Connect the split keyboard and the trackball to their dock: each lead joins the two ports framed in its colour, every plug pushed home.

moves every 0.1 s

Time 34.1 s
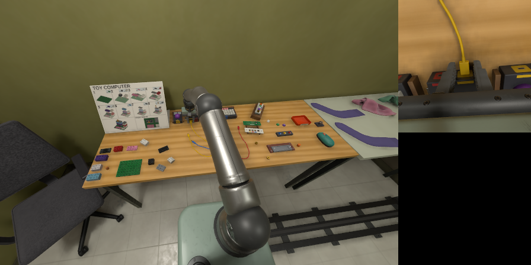C551 R485679420500600500401500487028e510580342 E494550

R500479483500497500500
R498477472500495500500
R496482462500493500500
R495492457500493500500
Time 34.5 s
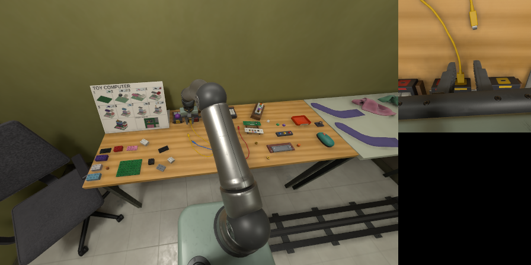C551 R484670406500600501402500479028e511565335 E494550

R495498458499493500500
R496499463499494500500
R497500474500496500500
R498500483500498500500
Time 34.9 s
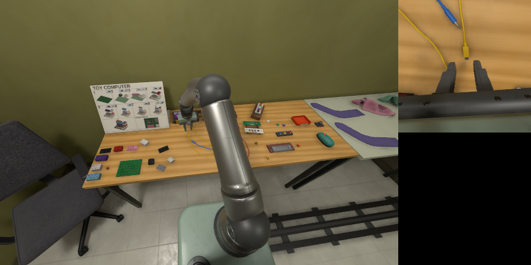C551 R483670392499600501404500471028e511555327 E494550

R499500492
hold
hold
hold
R500506500
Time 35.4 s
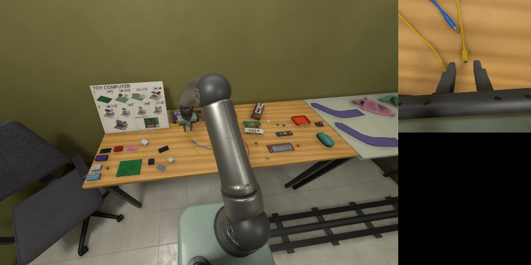C551 R483670391499600500404500471028e511554326 E494550

R500512499
R500519499500499500500
R500523499
R500522500
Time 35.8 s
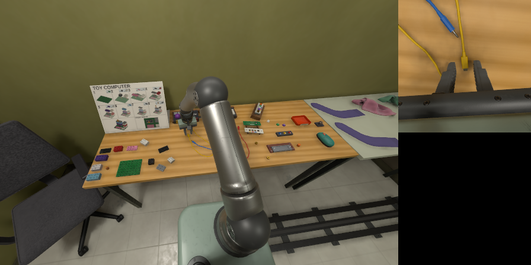C551 R483679390499600500404499470028e510558329 E494550

R500517500
R500512500
R500508500
hold
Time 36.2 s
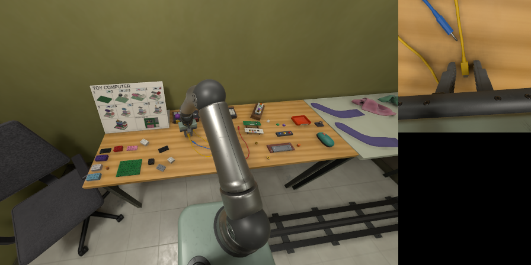C551 R483683390499600500404499471028e509561331 E494550

hold
hold
R500500500500500500472
hold
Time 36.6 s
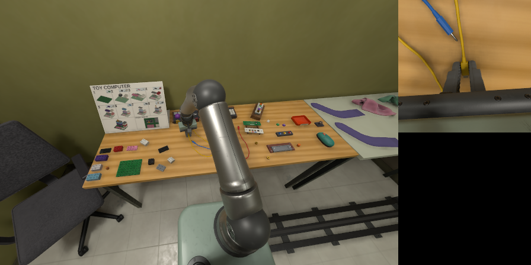C551 R483683390499600500404500471011e509561331 E494550

hold
hold
R500496500
R500489499
R495480502500502500500
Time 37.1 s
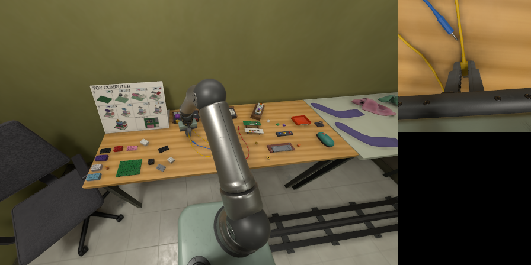C551 R483681390499600500404500470010e509560330 E494550

R488471509500504500500
R479474519500505499500
R471485527499506500500
R468498531499506500500
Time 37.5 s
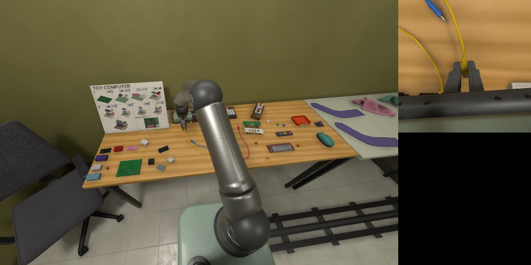C551 R474671398500600500403500478010e506561330 E494550

R470506532500506500500
R475513527501505500500
R484518521501504500500
R492517514501503501500
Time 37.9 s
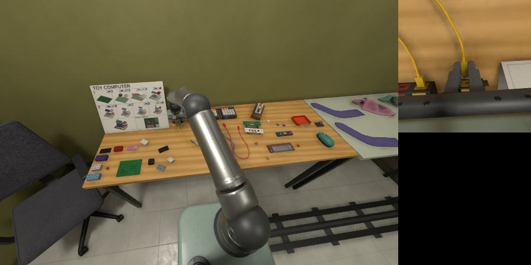C551 R464676409500600500401500485010e499577337 E494550

R497514508
R499508504
hold
hold
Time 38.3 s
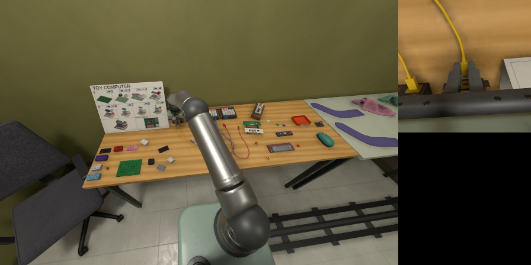C551 R462680411499600500401499487010e498581338 E494550

hold
hold
R500501503
R500501506
R499501508
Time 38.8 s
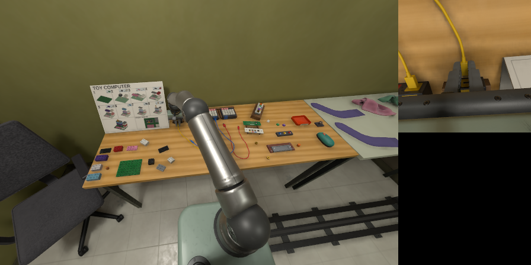C551 R462680413499600500401499486010e498583339 E494550

R499500508
R499500507
R500500506
R500500506
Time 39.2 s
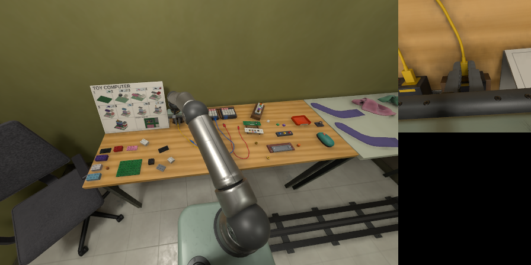C551 R462680416499600500401499486010e498586340 E494550

R499501506501500500500
R499501507502500500500
R499501507502500500500
R499501506502500500500
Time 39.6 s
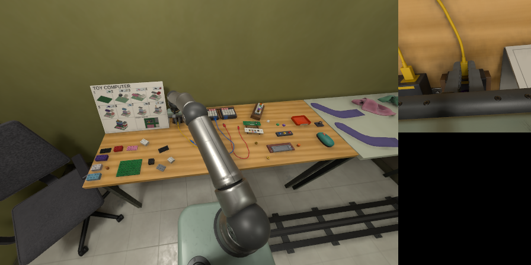C551 R462680417500600500401500487010e498589341 E494550

hold
hold
R499500503501500501500
R500500501500500500517
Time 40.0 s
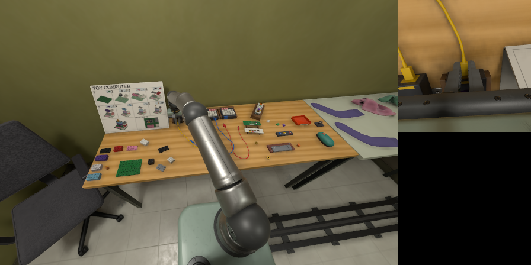C551 R462680417500600500401500487010e498588341 E494550

R500500501500500500500
R499500500
hold
hold
hold
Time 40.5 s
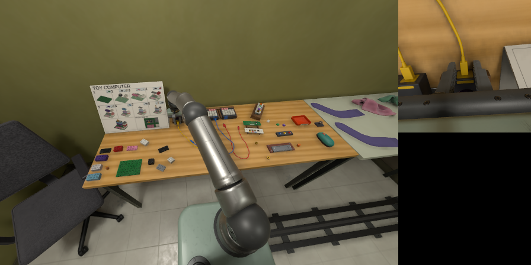C551 R462680417500600500401500487027e498588341 E494550

R502490497
R506480494500499500500
R522476493500498500500
R538479494500498500500
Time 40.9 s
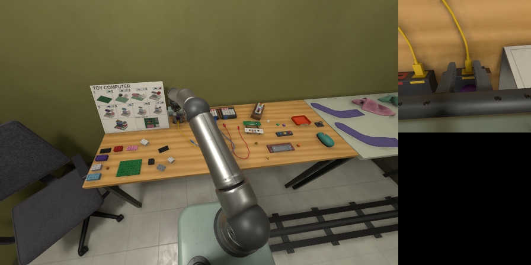C551 R466673415500600500401500485027e501580339 E494550

R549486496500497500500
R553495498499497500500
R555501500499497500500
R555501500500497500500
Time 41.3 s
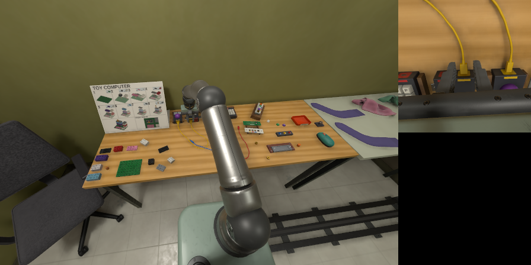C551 R486670414500600500402500482027e513569338 E494550

R555499500500497500500
R555500500500497500500
R555500500500497499500
R555500500500497499500
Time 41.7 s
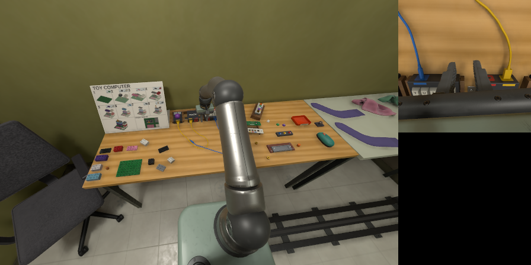C551 R513670414500600500403500477027e526564338 E494550

R555500500500497500500
R556500500500497500500
R552500500500497500500
R547500500500497500500
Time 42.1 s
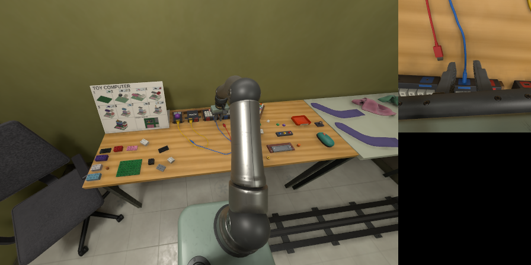C551 R534670415500600500404500473027e539563338 E494550

R536501500
R523500500500499499500
R510500500
hold
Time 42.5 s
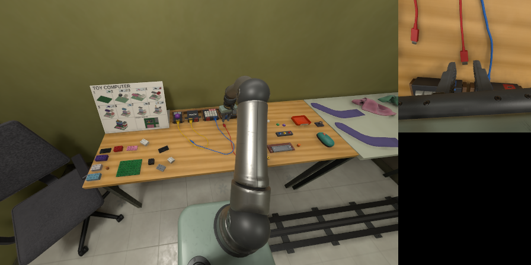C551 R548670415500600500405500470027e544563338 E494550

hold
R500500500
R500501500
R500506500
R500512500
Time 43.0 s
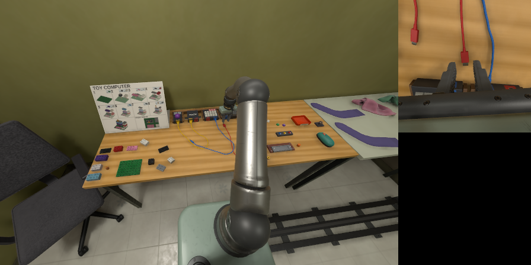C551 R548672415500600500405500470027e544564338 E494550

R500518500
R500522500
R500522500
R500518501
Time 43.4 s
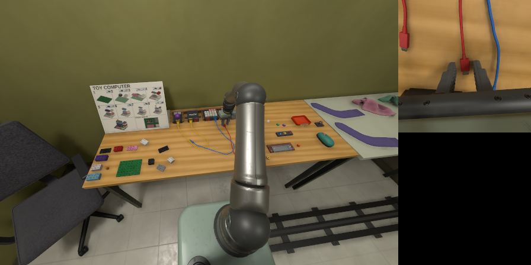C551 R548681415500600500405500470027e544569341 E494550

R500512500
R500507500
R500503500
hold
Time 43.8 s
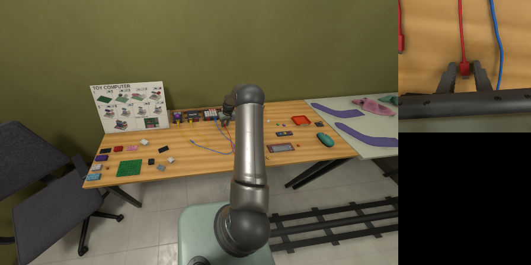C551 R548683415500600500405500470027e544571342 E494550

hold
R500500500500500501472
hold
hold
hold
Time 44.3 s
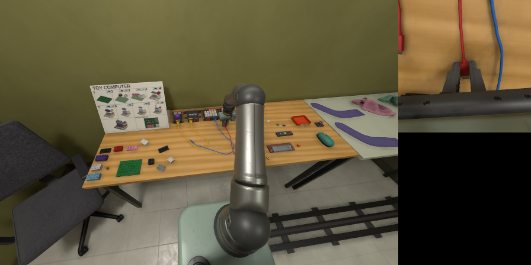C551 R548683415499600500405500470014e545571342 E494550

R500499500
R500492499
R497483498
R488474498500502500500
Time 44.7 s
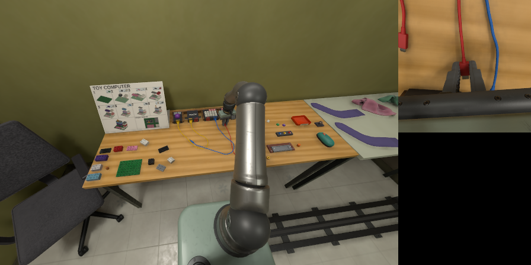C551 R547678414499600501404500471014e545568341 E494550

R476471497499504500500
R463480497499504499500
R454491498500504500500
R451498499500504500500
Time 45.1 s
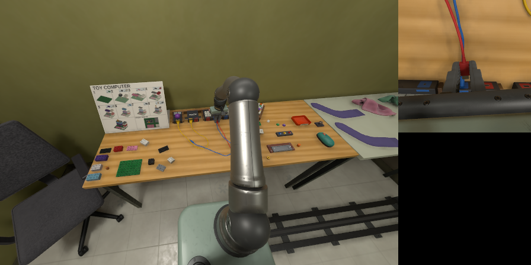C551 R530671413500600500403500477014e536563337 E494550

R452499499500504500500
R451500500500504500500
R451501500500504500500
R453504500500504500500
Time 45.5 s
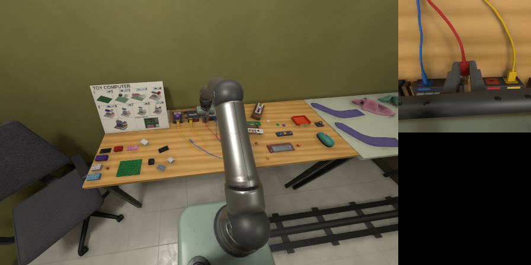C551 R509671413500600500401500483014e524564337 E494550

R457509502500503501500
R469515505500503501500
R481520508
R491517507500501500500
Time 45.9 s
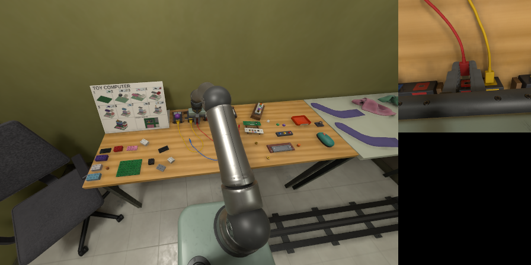C551 R497678415500600500401500486014e516571340 E494550

R497512505
R501505503
R501502501
hold
hold
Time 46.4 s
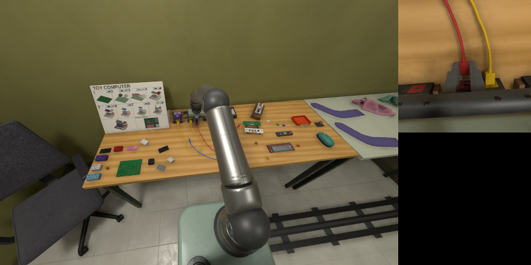C551 R497680416500600500401500487014e516574341 E494550

R499500503
R499500506
R499501507
R499500507
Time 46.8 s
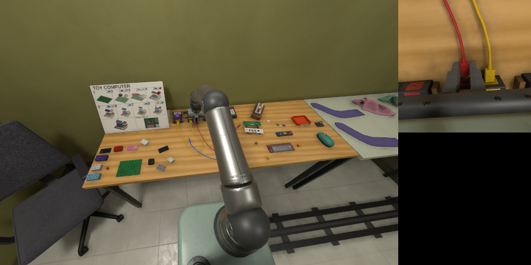C551 R496680418500600500401500486014e515576342 E494550

R499500506501500500500
R499500506
R500500506501500500500
R500501506502500500500
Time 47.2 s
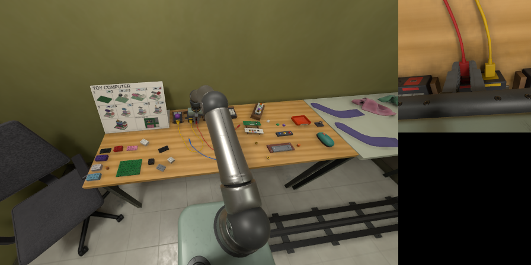C551 R496680420500600501401500486014e515578343 E494550

R499501507
R499501507
R499501507501500501500
R499501509503500501500
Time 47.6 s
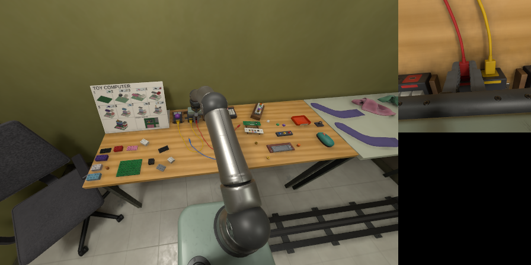C551 R496680422500600501401500487014e515580344 E494550

hold
R499501509503500500500
hold
hold
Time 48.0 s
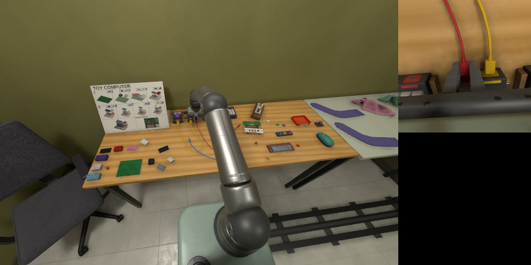C551 R495680422500600501401500487014e515580344 E494550

R499500505501500500500
R500500501500500500514
R500500501500500500500
R500500500
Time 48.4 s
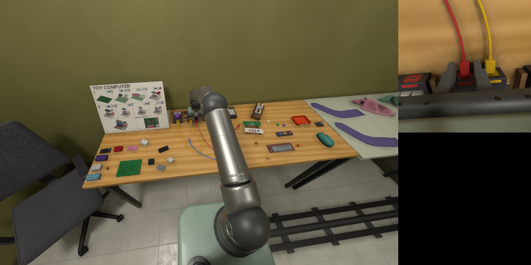C551 R496680422500600500401500487028e515580344 E494550

hold
hold
hold
R500492497
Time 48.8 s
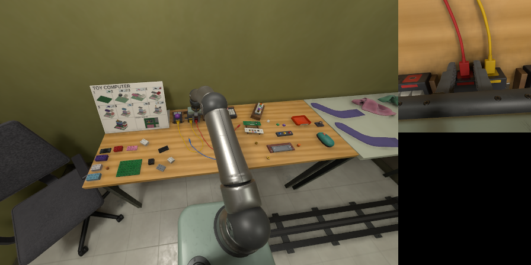C551 R496680422500600500401500487028e515580344 E494550

R500484493500499500500
R497477482500497500500
R494477469500495500500
R490483459500493500500
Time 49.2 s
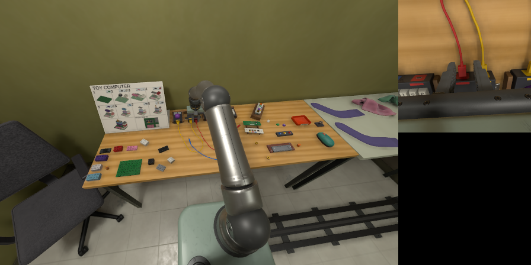C551 R494672414500600501401500483028e515568338 E494550

R488492454500493500500
R486498452499493500500
R486499453499493500500
R487500457500494500500
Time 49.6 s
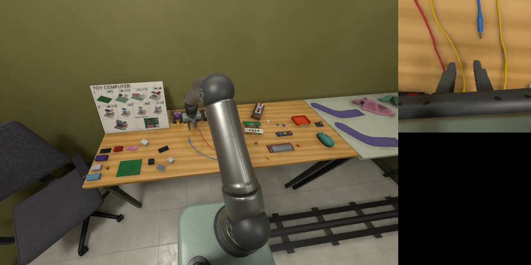C551 R489670393500600500404500472028e514554327 E494550

R490500461500495500500
R492500471499496500500
R495500482499497500500
R497501492
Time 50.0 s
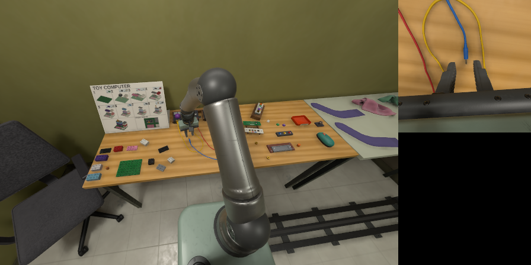C551 R486670380500600500406500466028e513548321 E494550

hold
R500500500
hold
hold
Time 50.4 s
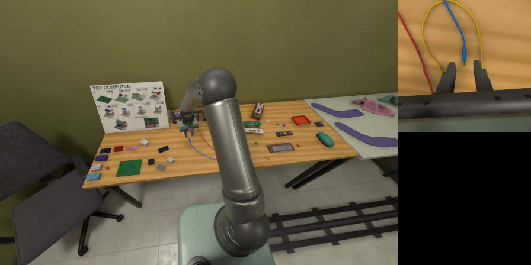C551 R485670380500600500406500466028e512548321 E494550

hold
R500506500500501500500
R500512499500503500500
R501519499500504500500
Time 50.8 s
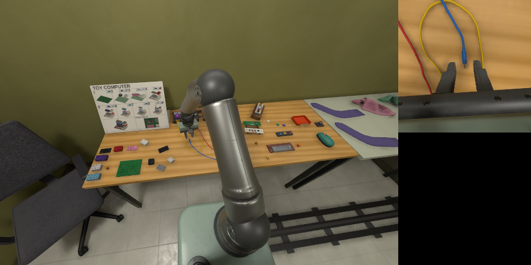C551 R485673379500600500405500469028e512549322 E494550

R501523500500504500500
R500522500
R500517500
R500512500
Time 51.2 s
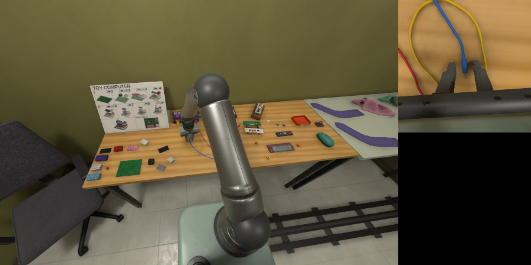C551 R485682379500600500404500471028e510554326 E494550

R500508500
R500503500
hold
hold
R500500500500500500472
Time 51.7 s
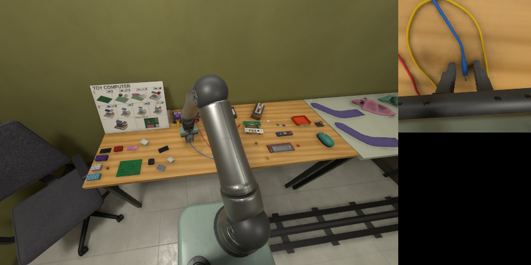C551 R485683379500600500404500471028e509555326 E494550

hold
hold
hold
R501495500
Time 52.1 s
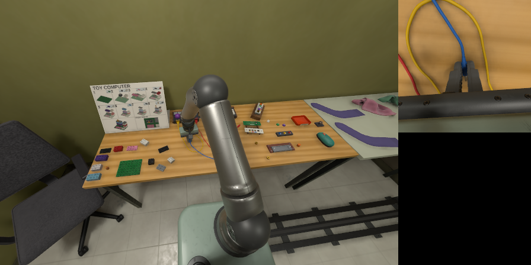C551 R485683379500600500404500471008e509555326 E494550

R501486499
R508477502500501500500
R520472509500502500500
R532476516500503500500
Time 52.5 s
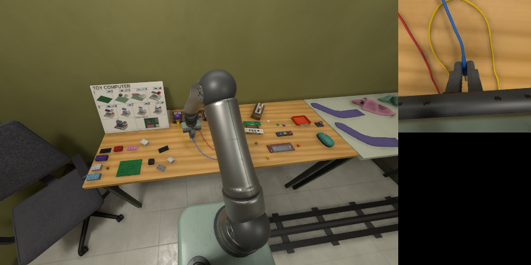C551 R491673382500600500404500473008e513550323 E494550

R540487522500503500500
R544497525500502500500
R545500526500502500500
R545500525500503500500
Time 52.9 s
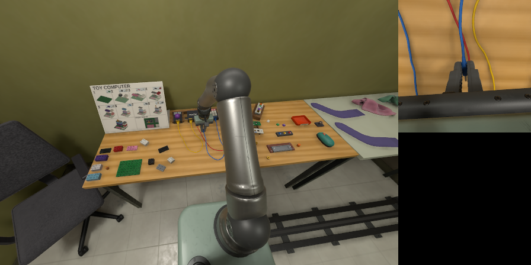C551 R510671393499600500403499477008e523551327 E494550

R546500526500503500500
R546501526500503499500
R545501525500503499500
R545500525501502500500
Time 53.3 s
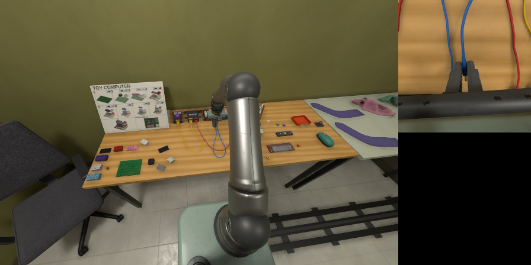C551 R531671404500600500402500481008e533556332 E494550

R545500526501502500500
R544502526500503500500
R542505526500503500500
R535510524
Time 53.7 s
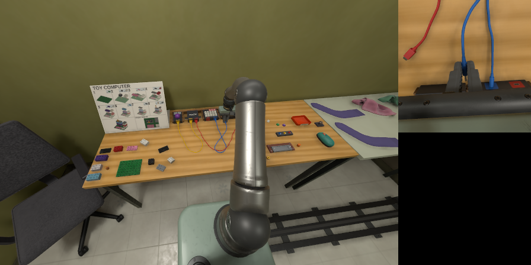C551 R549672416500600500401500485008e543564338 E494550

R523517521501502500500
R511520515
R504516509
R500510505
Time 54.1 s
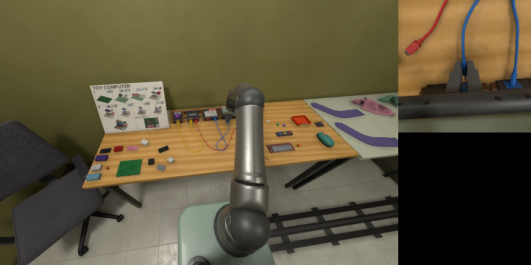C551 R554680422500600500401500487008e546574344 E494550

hold
hold
hold
hold
R500500503
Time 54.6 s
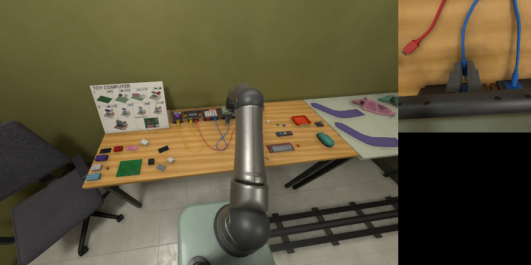C551 R554680422500600501401500486008e546575344 E494550

R499499506
R499500507
R499500507
R499501507
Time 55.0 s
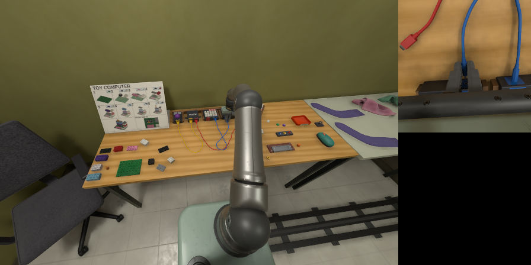C551 R553680425500600500401500486008e546578345 E494550

R499500507
R499500506
R499501506
R499500506
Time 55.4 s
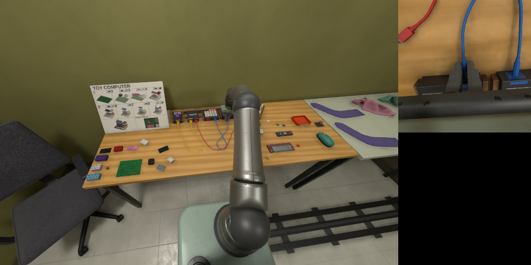C551 R553680427500600501401500486008e546581347 E494550

R499501506
R499501507501500500500
R499501507502500500500
hold
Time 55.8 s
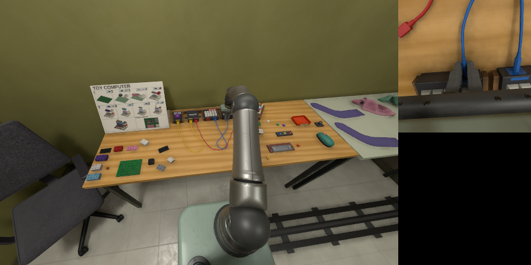C551 R553680429500600501401500487008e545583348 E494550

hold
R500501503500500500500
R500500501500500500520
R500500501500500500500
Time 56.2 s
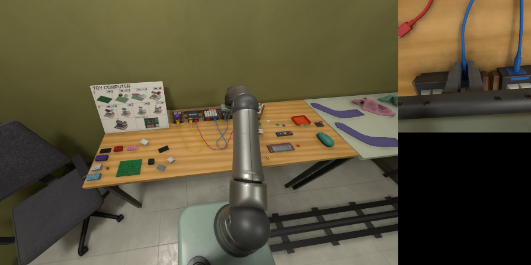C551 R553680429500600500401500487026e545583347 E494550

hold
hold
R500500499
hold
